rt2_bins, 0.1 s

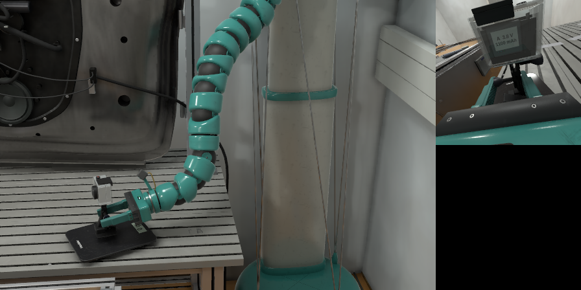R 550 -723 90, 25 -96 -17, -97 -25 -1, 49. Camera 1890 -554 883, -91 10 -40, 10 99 1

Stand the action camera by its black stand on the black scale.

0 128 128 125 130 128 128 161
